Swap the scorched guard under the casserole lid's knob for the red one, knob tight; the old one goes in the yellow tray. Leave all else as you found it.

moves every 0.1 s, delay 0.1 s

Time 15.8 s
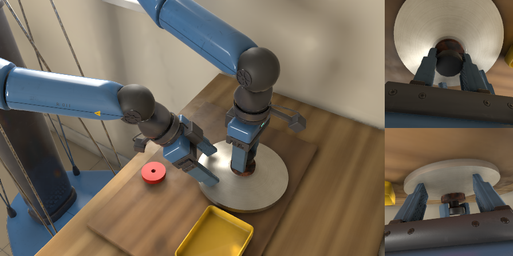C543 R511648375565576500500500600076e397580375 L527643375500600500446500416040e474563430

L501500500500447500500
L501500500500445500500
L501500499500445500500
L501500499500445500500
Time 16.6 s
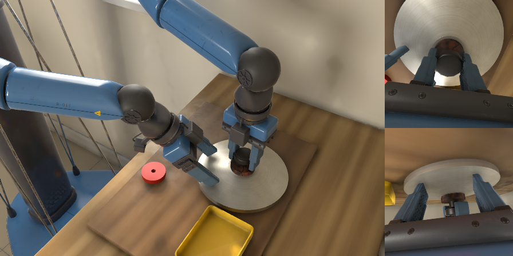C543 R511648375565576500500500600076e397580375 L527643375500600500585500447040e474563430

L502500499500445500500
L502500499500446500500
L502500499500446500500
L502500499500445500500
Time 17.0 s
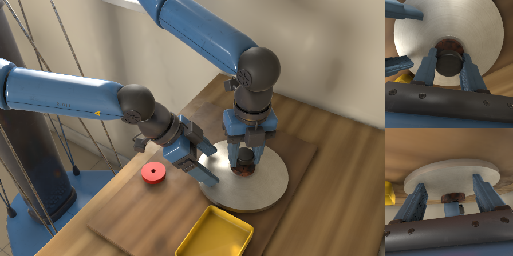C543 R511648375565576500500500600076e397580375 L527643375500600500596500527040e474563430

L502500499500445500500
L502500499500445500500
L502500499500445500500
L502500499500445500500
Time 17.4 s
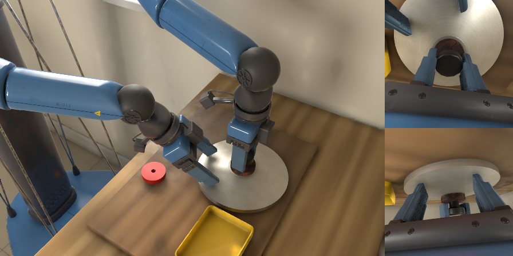C543 R511648375565576500500500600076e397580375 L527643375500600500544500590040e474563430

L503500499500446500500
L503500499500446500500
L503500499500445500500
L503500500500445500500
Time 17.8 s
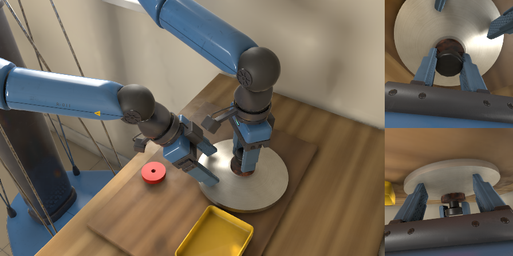C543 R511648375565576500500500600076e397580375 L527643375500600500463500593040e474563430

L502500500500445500500
L502500500500445500500
L502500500500445500500
L502500500500445500500
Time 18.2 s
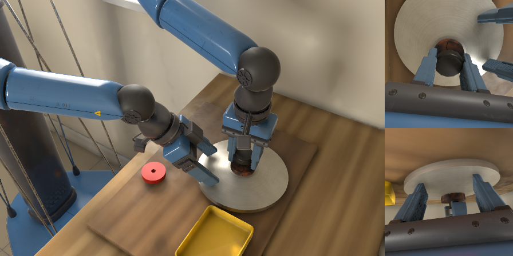C543 R511648375565576500500500600076e397580375 L527643375500600500406500534040e474563430

L502500500500445500500
L502500500500449500500
L502500500500469500500
L502500500500489500500
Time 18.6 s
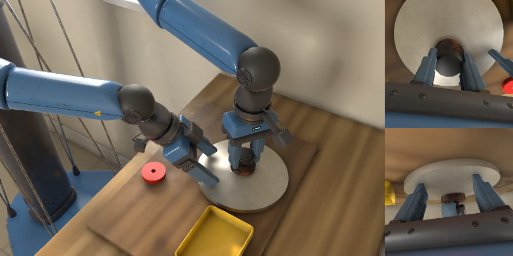C543 R511648375565576500500500600076e397580375 L527643375500600500411500455040e474563430

hold
hold
L502500500500501500510
L502500500500501500508
hold
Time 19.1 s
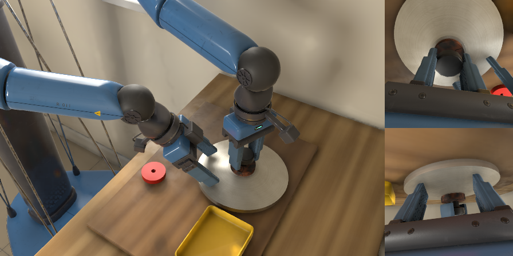C543 R511648375565576500500500600076e397580375 L527643375500600500416500446040e473563430

hold
L501501500
hold
L500501500501504500500
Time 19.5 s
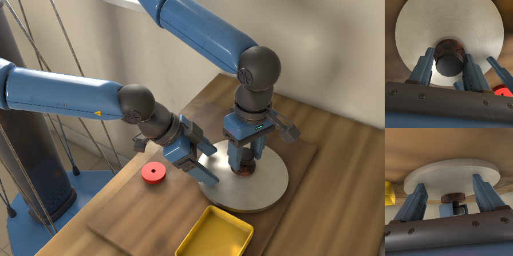C543 R511648375565576500500500600076e397580375 L527643375500600500415500447048e474563430

L500501500501523500500
L501501499500544500500
L501501500500553500500
L501501500500554501500
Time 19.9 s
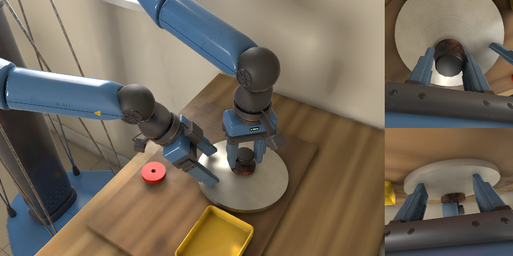C543 R511648375565576500500500600076e397580375 L527643375501600500401501489048e473563430

L501501500500555501500
L502500500500555500500
L501500500500555500500
L501501500500555500500
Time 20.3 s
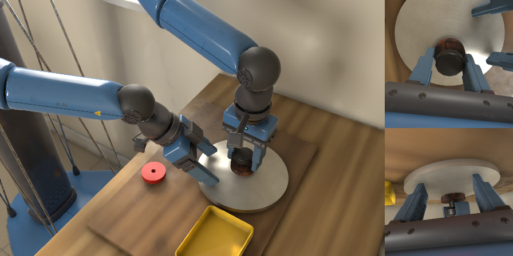C543 R511648375565576500500500600076e397580375 L527643375500600500426500567048e474563430

L501501500500554500500
L501501499500554500500
L501501499500555500500
L501500500500555500500
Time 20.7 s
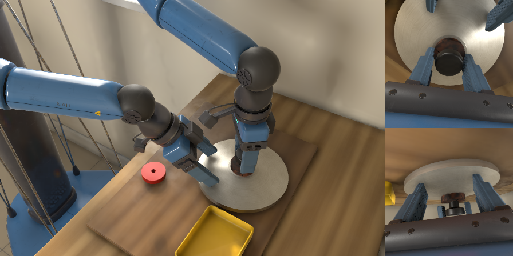C543 R511648375565576500500500600076e397580375 L527643375500600499499501600048e473563430

L501500500501554500500
L501501500501554500500
L501501500500555500500
L501501500500555501500
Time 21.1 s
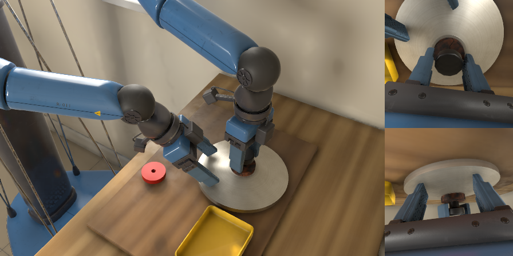C543 R511648375565576500500500600076e397580375 L527643375500600500574500567048e474563430

L501501500500555500500
L501500499500555500500
L501500500500554500500
L501500500500554500500
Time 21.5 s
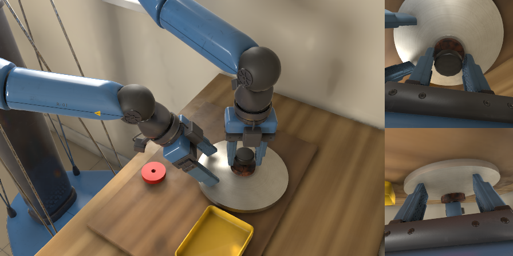C543 R511648375565576500500500600076e397580375 L527643375500600500599500490048e474563430

L501501500500555500500
L501501499500555500500
L501501499500555500500
L501501500500554500500
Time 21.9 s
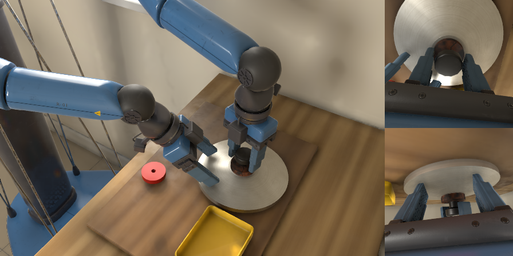C543 R511648375565576500500500600076e397580375 L527643375500600500559500419048e474563430

L501500500500554500500
L501500500500555500500
L501501500500555500500
L501501500500551500500
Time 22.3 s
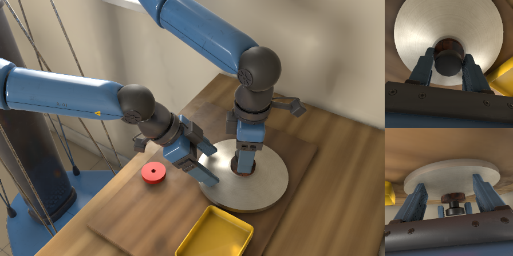C543 R511648375565576500500500600076e397580375 L527643375500600500480500402048e474563430

L501501500500532500500
hold
hold
L502500499500500500481
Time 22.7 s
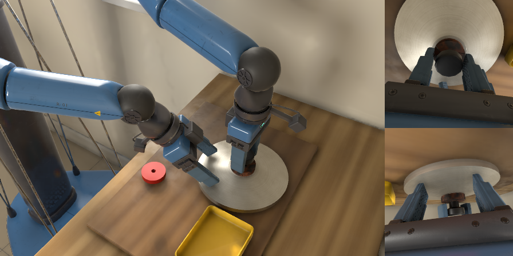C543 R511648375565576500500500600076e397580375 L527643375500600500444500417048e474563430

hold
L501501500
hold
hold
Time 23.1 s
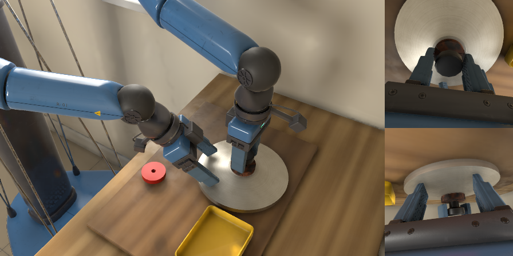C543 R511648375565576500500500600076e397580375 L527643375500600500444500417041e474563430

hold
L501500500500496500500
L501500500500476500500
L501500500500456500500
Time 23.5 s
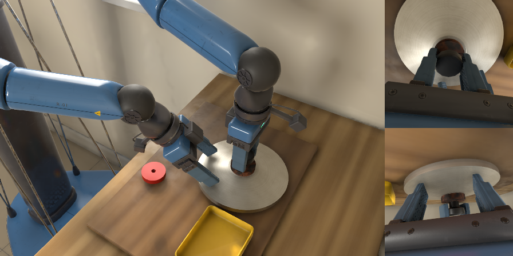C543 R511648375565576500500500600076e397580375 L527643375500600500451500413040e474563430

L501500500500448500500
L501500500500445500500
L501500499500445500500
L501500499500445500500
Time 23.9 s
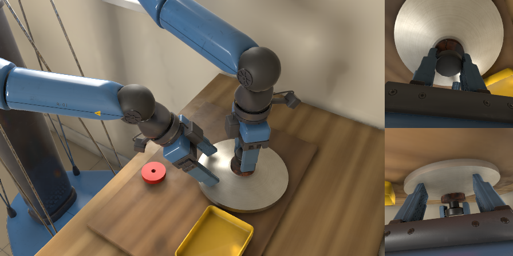C543 R511648375565576500500500600076e397580375 L527643375500600500528500404040e474563430

L501500499500445500500
L501500499500446500500
L501500499500446500500
L501500499500445500500
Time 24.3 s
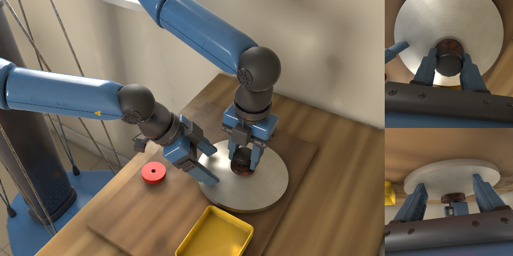C543 R511648375565576500500500600076e397580375 L527643375500600500590500456040e474563430

L502500499500445500500
L502500499500445500500
L502500499500445500500
L502500499500445500500
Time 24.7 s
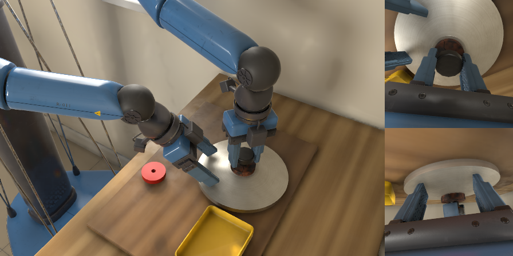C543 R511648375565576500500500600076e397580375 L527643376500600500593500538040e474563430

L502500499500446500500
L502500499500446500500
L502500499500445500500
L502500499500445500500
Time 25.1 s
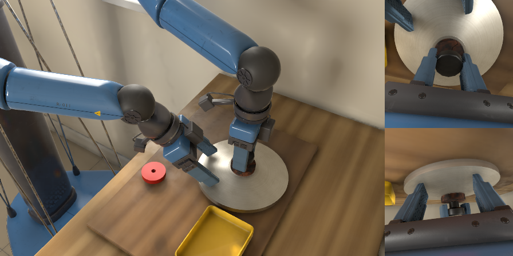C543 R511648375565576500500500600076e397580375 L527643375500600500535500594040e474563430

L502500499500445500500
L502500499500445500500
L502500499500445500500
L502500500500445500500
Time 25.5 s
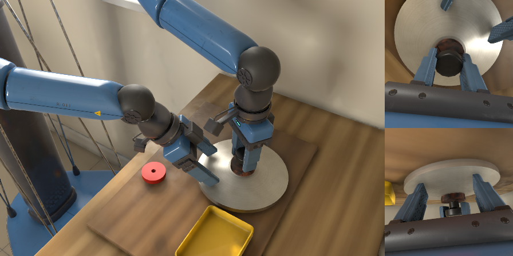C543 R511648375565576500500500600076e397580375 L527643375500600500453500588040e474563430

L502500500500445500500
L502500500500445500500
L502500500500445500500
L502500500500446500500
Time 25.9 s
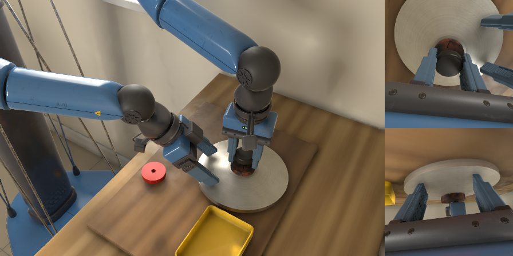C543 R511648375565576500500500600076e397580375 L527643375500600500403500524040e473563430

L502500500500446500500
L502500500500449500500
L502500500500468500500
hold
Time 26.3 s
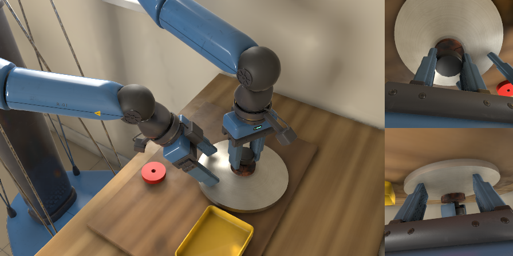C543 R511648375565576500500500600076e397580375 L527643375500600500413500450040e474563430

hold
L501500500500500500500
hold
hold
L501500500500500500510
L501500500500500500507
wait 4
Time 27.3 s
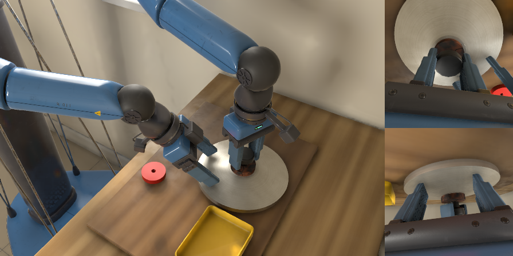C543 R511648375565576500500500600076e397580375 L527643375500600500416500446040e473563430

hold
hold
L501501500500504500500
L501501500500524500500
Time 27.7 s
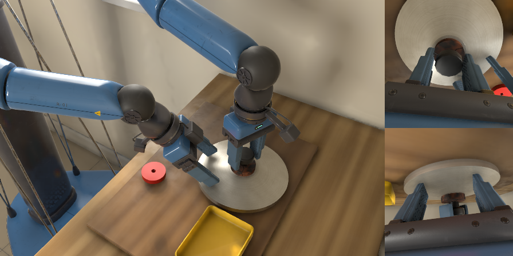C543 R511648375565576500500500600076e397580375 L527643375500600500416500447047e473563431

L501501500500544500500
L501501500500553500500
L501501499500554500500
L501501499501554500500
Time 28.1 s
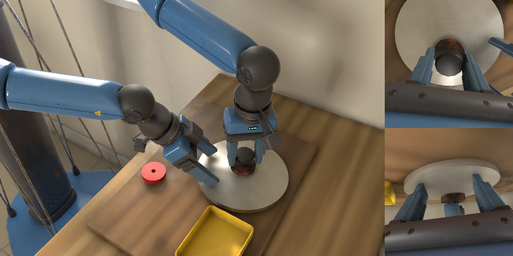C543 R511648375565576500500500600076e397580375 L527643375501600500400501500047e473563431

L501501500501555500500
L501500500500555500500
L501500500500555501500
L501501500500555501500
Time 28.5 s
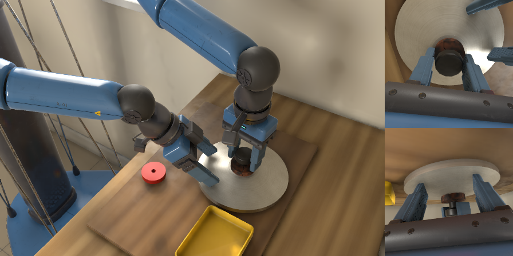C543 R511648375565576500500500600076e397580375 L527643375501600500433501574047e473563431

L501501500500554500500
L501501500500554500500
L501501499500555500500
L501500499500555500500
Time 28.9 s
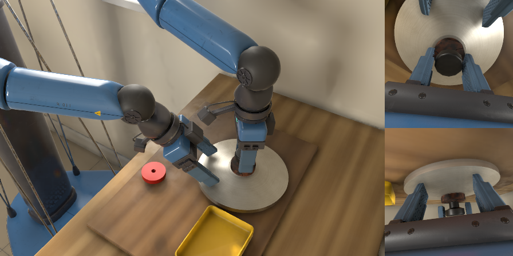C543 R511648375565576500500500600076e397580375 L527643375500600500510500600047e473563431

L501500500500555500500
L501501500500554500500
L501501500501554500500
L501501500501555500500
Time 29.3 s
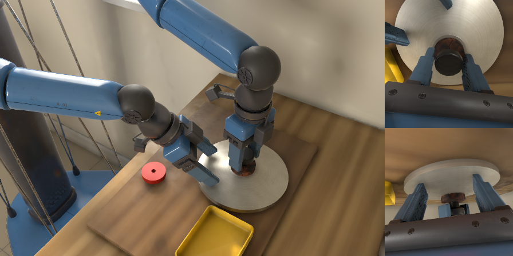C543 R511648375565576500500500600076e397580375 L527643375500600499581500559047e474563431

L501501500500555500500
L501500500500555500500
L501500500500554500500
L501501499500554500500
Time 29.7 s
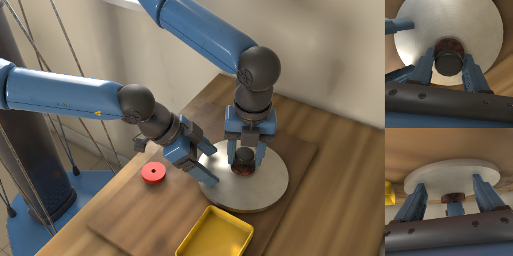C543 R511648375565576500500500600076e397580375 L527643375500600500598500480047e474563430

L501501500500555500500
L501500500500555500500
L501501500500555500500
L501501499500555500500
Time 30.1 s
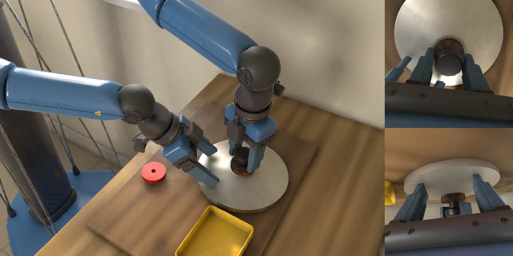C543 R511648375565576500500500600076e397580375 L527643375500600500551500414047e473563430

L501501499500554500500
L501500500500554500500
L501500500500551500500
L502501500500532500500
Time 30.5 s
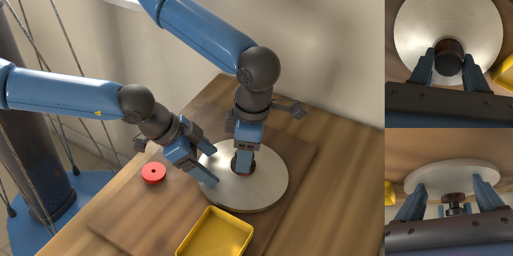C543 R511648375565576500500500600076e397580375 L527643375500600500470500405047e473563430

L502501500500511500500
hold
L501501500500500500482
hold
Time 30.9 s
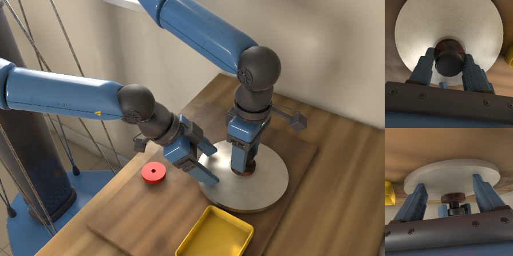C543 R511648375565576500500500600076e397580375 L527643375500600500444500417047e474563430

hold
hold
hold
hold
L501500500500496500500
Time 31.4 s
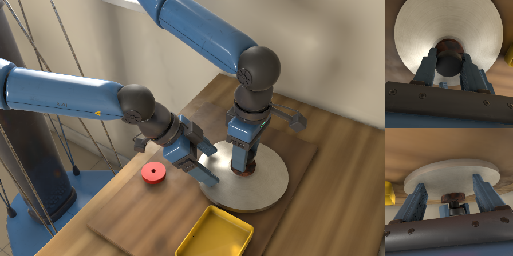C543 R511648375565576500500500600076e397580375 L527643375500600500444500417040e474563430

L501500500500476500500
L501500500500456501500
L501500500500447501500
L501500500500445500500
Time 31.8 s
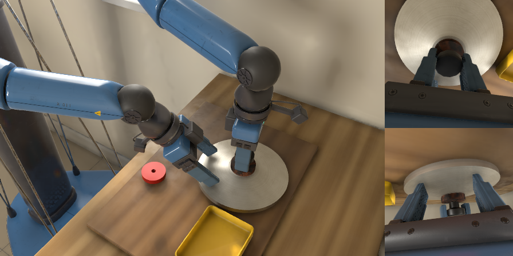C543 R511648375565576500500500600076e397580375 L527643375500600500476500403040e474563430

L501500499500445500500
L501500499500446501500
L501500499500446500500
L501500499500445500500
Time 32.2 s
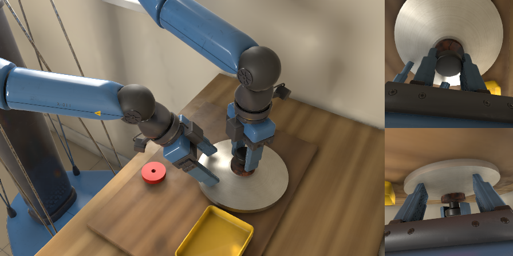C543 R511648375565576500500500600076e397580375 L527643375500600500556500417040e474563430

L501500499500445500500
L501500499500445500500
L501500499500445500500
L501500498500446500500
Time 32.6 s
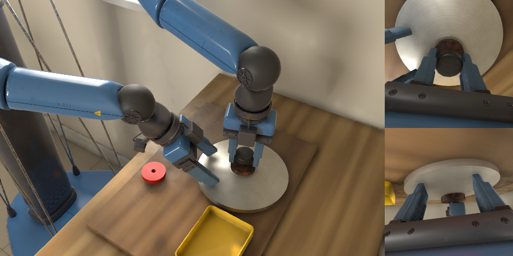C543 R511648375565576500500500600076e397580375 L527643376500600500599500486040e474563430

L502500498500446500500
L502500498499445500500
L502500499499445500500
L502500499500445500500
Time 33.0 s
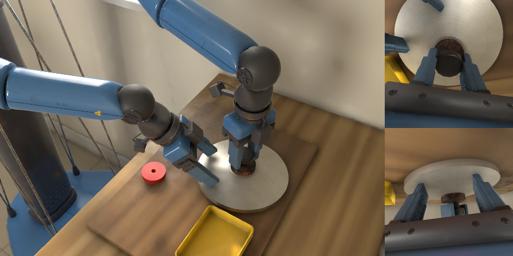C543 R511648375565576500500500600076e397580375 L527643376500600500577500564040e474563430

L502500499500445500500
L502500499500445500500
L503500499500445500500
L503500499500446500500
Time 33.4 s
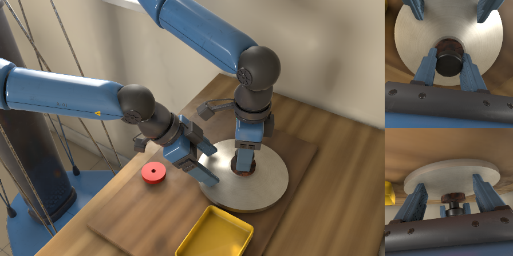C543 R511648375565576500500500600076e397580375 L527643375500600500503500600040e474563430

L503500499500446500500
L503500500500445499500
L502500500500445499500
L502500500500445500500
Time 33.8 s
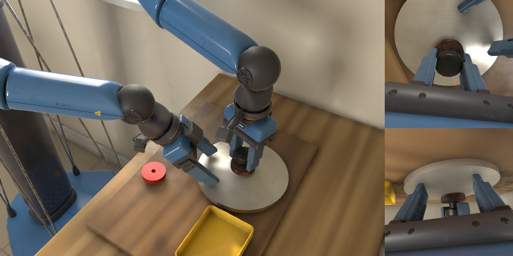C543 R511648375565576500500500600076e397580375 L527643375500600500428500570040e473563430

L502500500500445500500
L502500500500445500500
L502500500500445500500
L502500500500449500500
